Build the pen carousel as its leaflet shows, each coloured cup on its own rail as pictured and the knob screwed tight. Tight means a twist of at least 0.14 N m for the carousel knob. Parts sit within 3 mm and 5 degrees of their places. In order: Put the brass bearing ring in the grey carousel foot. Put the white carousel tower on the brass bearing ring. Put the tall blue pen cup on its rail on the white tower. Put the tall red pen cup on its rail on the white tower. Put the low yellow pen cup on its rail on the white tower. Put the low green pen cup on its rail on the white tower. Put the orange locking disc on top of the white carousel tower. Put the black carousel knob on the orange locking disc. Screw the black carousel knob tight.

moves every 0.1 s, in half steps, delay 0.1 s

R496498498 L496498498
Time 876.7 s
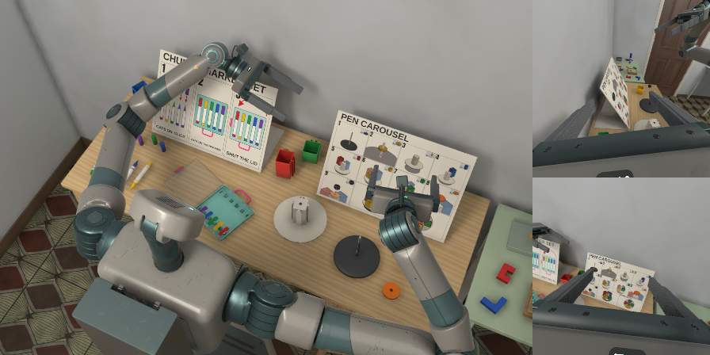C557 R573830465523550584596500474128e589857359 L510864551582536456461477411128e383875550

R498492498 L496492500
R498480498e502484504 L496480500e504482500
R498460498e502466504 L498460500e504464500
R496442498e502448506 L498442498e506450500
R496438498e502444506 L498438498e506446500
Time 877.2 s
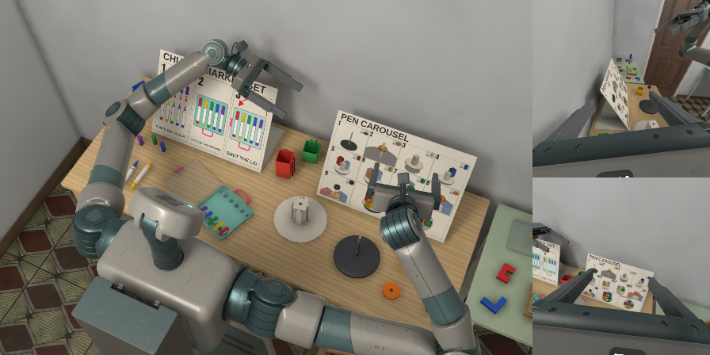C557 R573826465523550584596500474128e590854359 L510860551582536455462477411128e383873550

R496442500e502448506 L496444498e504448500
R496448500e502450504 L496448500e502450500
R496454500e502456504 L496454500e502454498
R496466500e498466498 L496466500e502462498
R496480498e500484500
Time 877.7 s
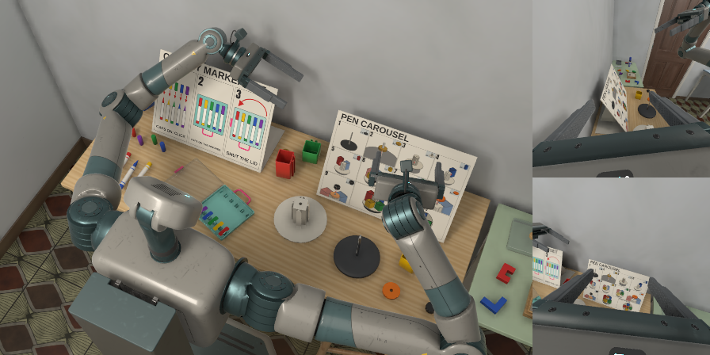C557 R573815465523550583596500473128e590843360 L510849551582536456462477411128e383862550

Re500496500 L498494498
hold
hold
hold
hold
B499500499
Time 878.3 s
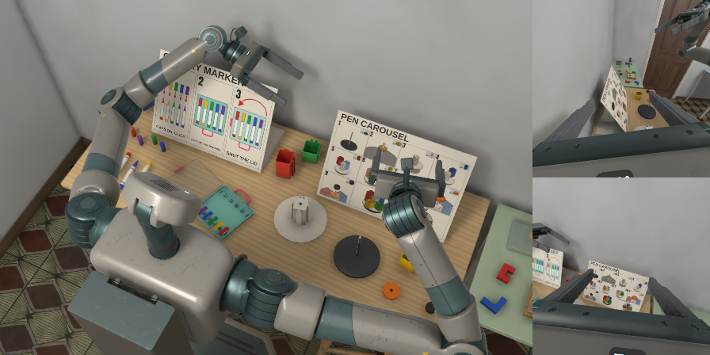C557 R573814465523550584596500474128e589841359 L510848551582536456462477411128e383859550

B495500490
B487499473
B479498455
B473498443
B470498438
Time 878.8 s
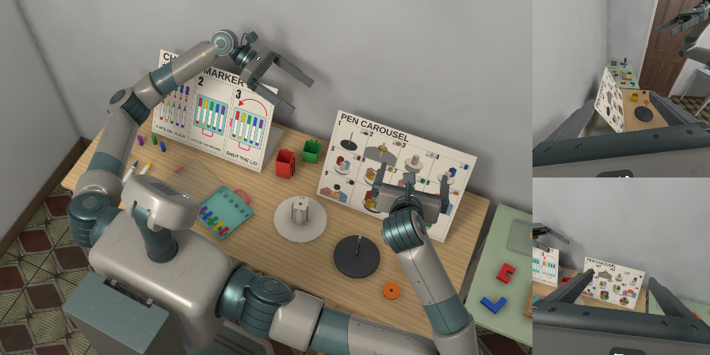C557 R575814451529550581594500467128e584840343 L518848541579535449455477414128e392859548

B472498442
B478499453
B486500469
L497502510
hold
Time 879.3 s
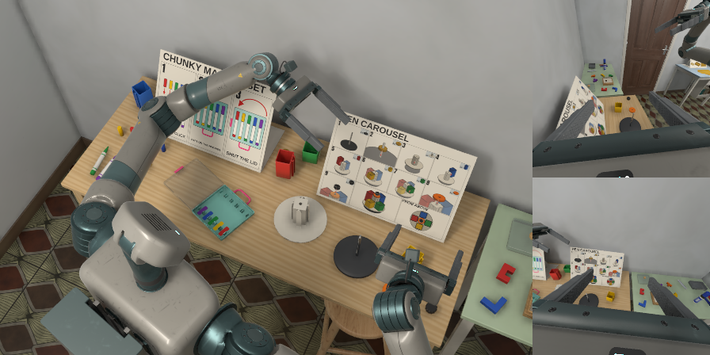C557 R576814409543550575587500450128e565840304 L536847508568536436440477423128e414859541

hold
hold
hold
hold
R496498500
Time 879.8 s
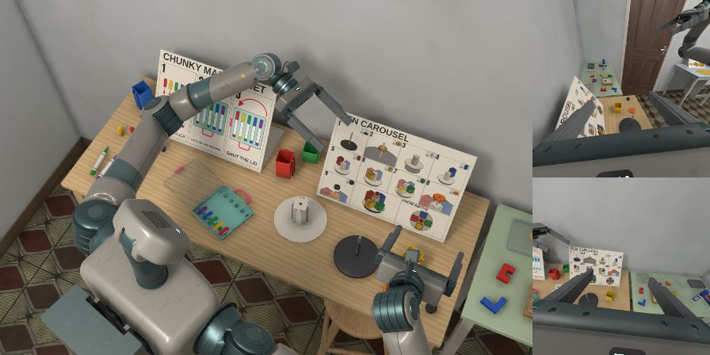C557 R576814410544550575586500450128e564840303 L537847508568536436440477424128e414859541

hold
hold
hold
hold
R483510519496488502500 L481522507502488502500
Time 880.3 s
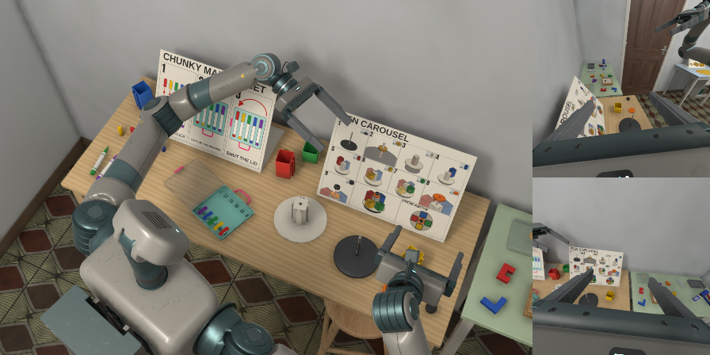C557 R576814410544550575586500450128e565840303 L537847509568536436440477423128e414859541

R471522544492474503500 L467546518506476506500
R457536569488464505500 L450570528507466511500
R448542582486458505500 L437576534507462511500
R441550590486456505500 L427578535507458511500
R439554596486456505496 L419574536509458511486
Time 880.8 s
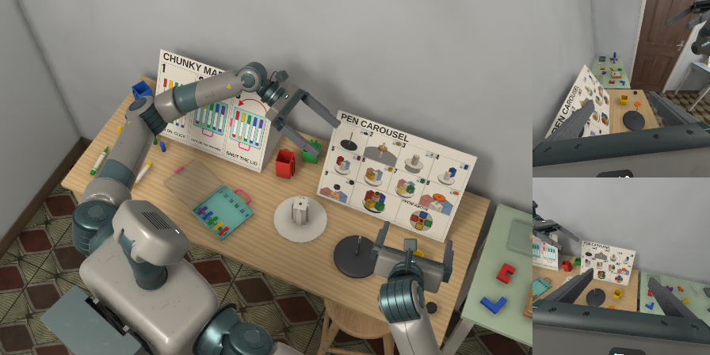C557 R571819419529556578594500465128e569844312 L530857512576541449455477414128e400861543

R437560600486456503500 L411568538509458513500
R434562603484456501492 L407562541509458515485
R434564605484456501500 L400558545507458515500
R434566605486458499492 L396556545507458515488
R436566606486460499500 L392552546507458515500
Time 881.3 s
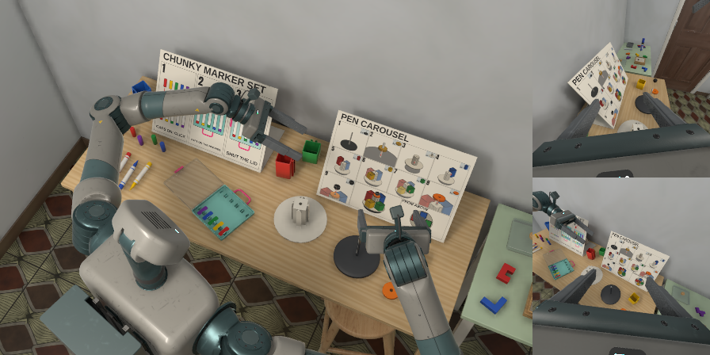C557 R558832440502565576600500497116e577851337 L513872521583551478486481403101e375860544

R436568604486460499493 L388546546507458517487
R438568602486462497500 L386540548507458517500
R440570602488464497493 L384534548507458517494
R440570602488464495500 L382530548507458517500
R441572600488464495493 L380524547505458518500e421470478
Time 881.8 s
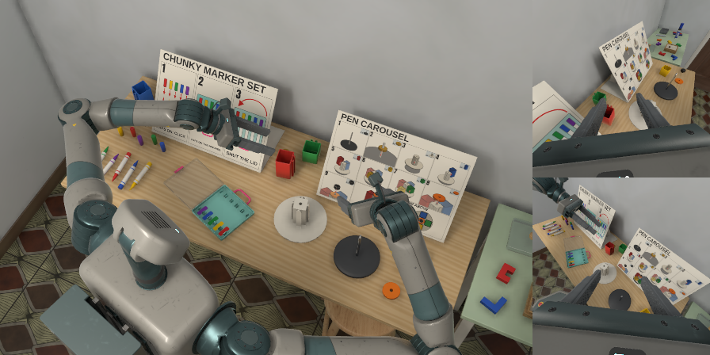C557 R545847463482572567597500526094e578859363 L489882531579560506518486403070e354858541

R443572600490466495500 L380520547505458518500
R443572598490466495494 L380514547505458518500
R445572598490468493500 L380510545505458518500
R445574596490468493494 L385506544505460518500
R445576596491468491500e456524605 L399500537503466518500
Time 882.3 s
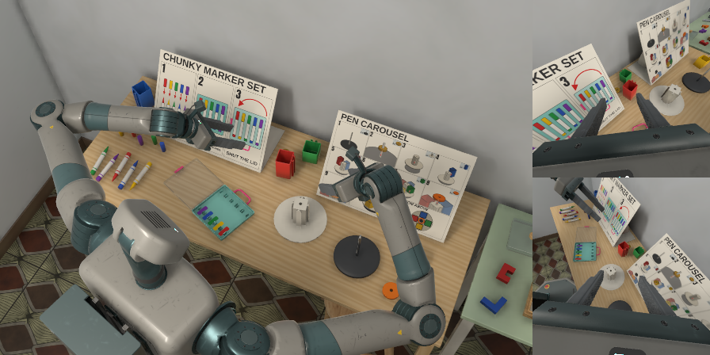C557 R533862484469578554587501550081e573865387 L464886542566569531548493413070e337852535

R447576596493468491500e450524605 L420498528503472514500
R449578595493468491500 L451496514501482510500
R451578595493468491500
R451578593493468491500
R451580593495468492503 L498498498
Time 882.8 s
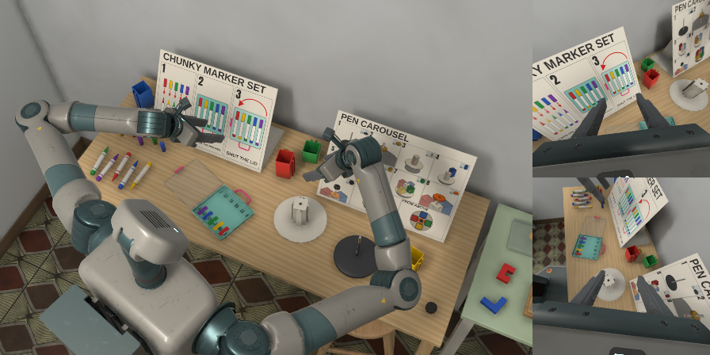C557 R522879505462584539572500569075e563868409 L449887548552574543564500423070e331848532

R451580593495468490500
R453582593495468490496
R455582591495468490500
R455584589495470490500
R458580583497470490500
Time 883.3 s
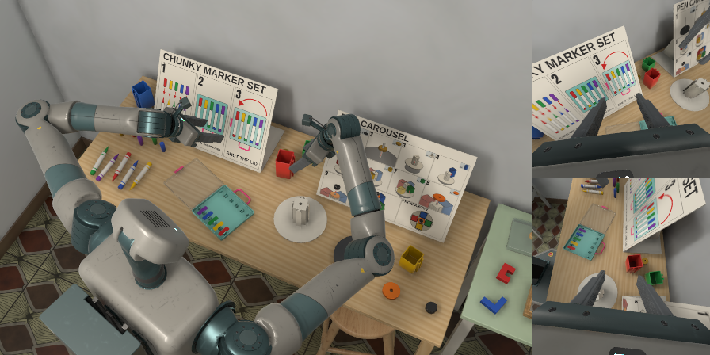C557 R512897525459588524553501585074e549867430 L449887548552574543564500423070e331848532

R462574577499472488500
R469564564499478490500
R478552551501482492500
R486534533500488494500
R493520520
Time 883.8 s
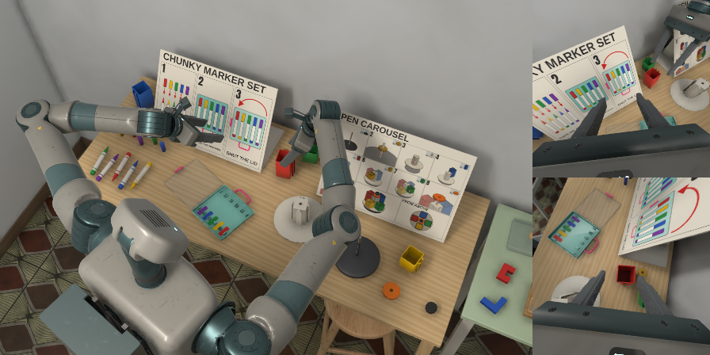C557 R504912541461591513535501594074e530862447 L449887548552574543564500423070e331848532

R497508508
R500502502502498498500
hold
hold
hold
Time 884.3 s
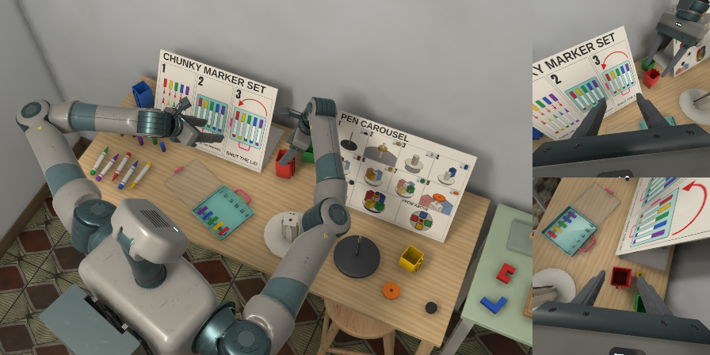C557 R503915544462592513532500595074e525860451 L449887548552574543564500423070e331848532

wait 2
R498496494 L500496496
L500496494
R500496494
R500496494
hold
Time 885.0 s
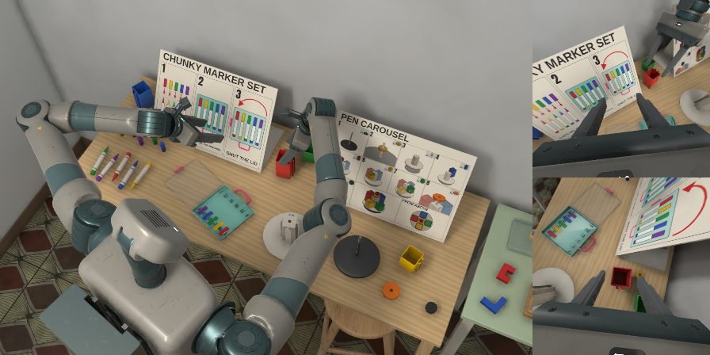C557 R503915544462592513532500595074e526861450 L449887547552574543564500423070e331848532

hold
hold
R496518500
R492540501
R488558503
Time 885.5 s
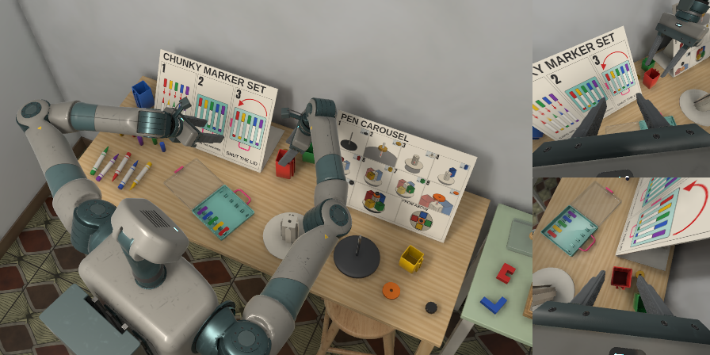C557 R503916544462592513532500595074e526861450 L449887547552574543564500423070e331848532

R486564503500500500500
R488560503
R490552503
R494534500
R496516498500500500500
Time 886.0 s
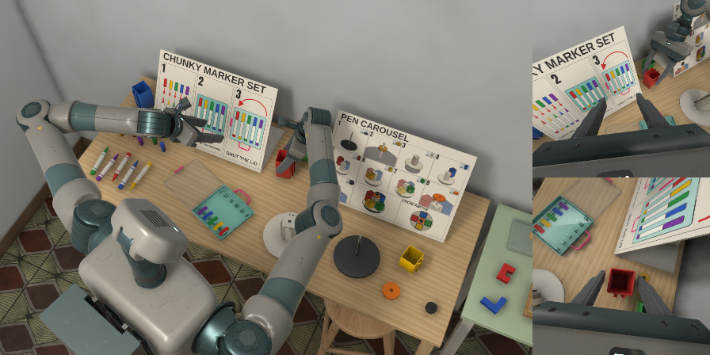C557 R500929546462592512531500595074e521865452 L449887547552574543564500423070e331848532

R498502496
hold
hold
R500496496500500500460
R500498496500500500460
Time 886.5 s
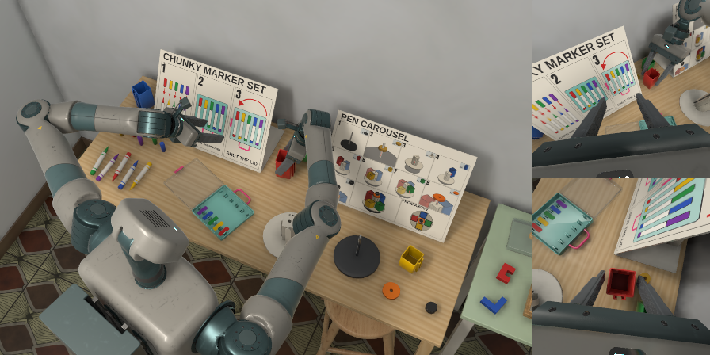C557 R500930546462592512531500595071e520866452 L449887547552574543564500423070e331848533

R498498496500500500460
R498498496500500500490
R498498496500500500490
R500498496500500500490
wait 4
R501470490
R503442482502504500500
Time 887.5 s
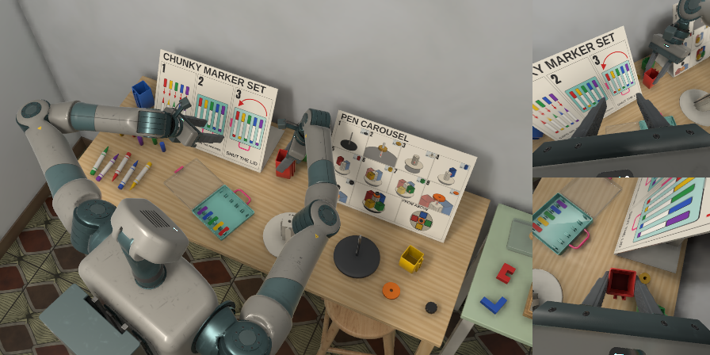C557 R500930546462592512531501595051e519866452 L449887547552574543564500423070e331848532

R509418465502510500500e563506462
R514414445500518500500e578516446
R522412425500524502500 L506498496500492500500
R530410414500526502500 L512502501500480500500
R539410407500528502500 L522506504500468500500
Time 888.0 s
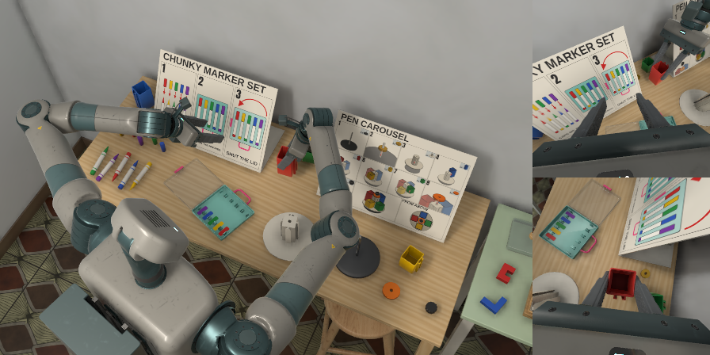C557 R502916538464592516540499592051e533868443 L449887547552574543565500424070e332848533

R547412403498530502500 L530510502500460500500e601536542
R553418402498532502500 L538510501502454500500
R559422402498532502500 L544510499502452500503
R565428401498532502500e566496421 L552512496502452500500
R571434401498532502500 L561512492502454500491e664526528
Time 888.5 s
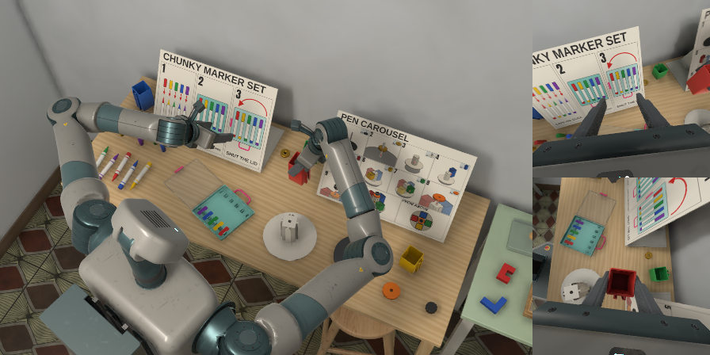C557 R512899519469592524559499581051e552868426 L455889548538574555583499444073e352856541

R577442401498532502500 L569514489500454500500e669502522
R585448402498534502500 L577516488500454500494e669482516
R591454402500534502500 L587520486500454502500e670468510
R595460405500534500500 L595526487502454502494e675458499
R601468407500534500500e552476396 L603534489502456502500e671446488
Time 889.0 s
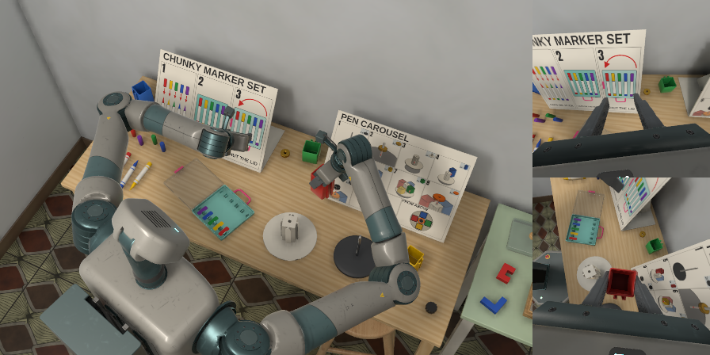C557 R528887499475592531577500564051e565867407 L470893547518574565597499475058e386857545

R603474411498534500500e548474395 L607542492502458500496e664444476
R607480414498534500500 L606554500500462500500e651448469
R610486418500534500500 L602566507500466498500e637454462
R614492420500534500500 L589580523500472498500e617456460
R616498424500534500500 L572592533500478498500e597482461
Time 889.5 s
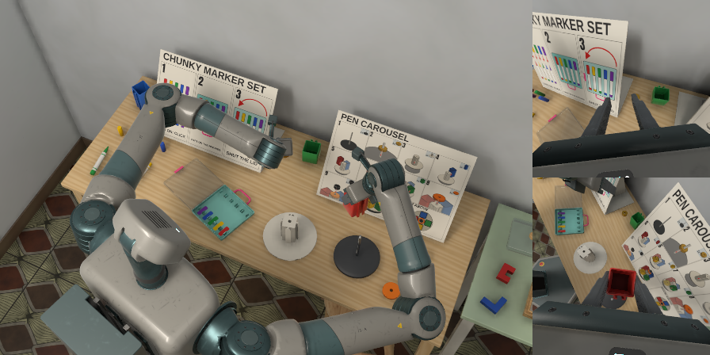C557 R551882481483592536590500543051e574863384 L492903546496574567600501505048e420846541

R618506428498534500500 L551596544500484498500
R619510435500534500500 L533596549498490498500
R621514441500534500500 L517586547
R623520443500534498500 L503572542
R624526447498536498500 L498552530
